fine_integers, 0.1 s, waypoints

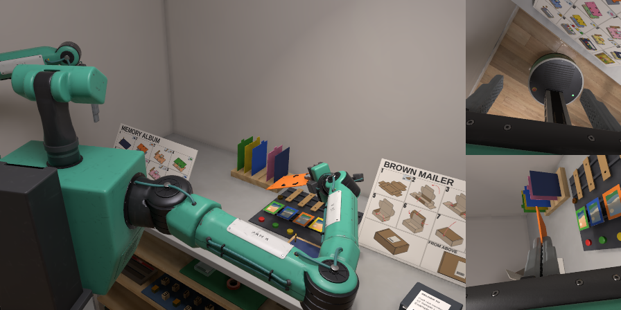R 464 -558 244, 82 45 -37, -18 -40 -90, 1. L 453 211 394, 0 0 -100, 0 -100 0, 110. Base. Camera -703 -574 893, 87 20 -44, 22 -98 0
46360,-55828,24372,-18868,8026,-8656,95,45349,21114,39410,31416,11,-41,11000,0,0,0

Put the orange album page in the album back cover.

41880,-57844,22174,-18066,8067,-8498,0,45316,21167,39435,31411,8,-20,11000,-10,39,-1
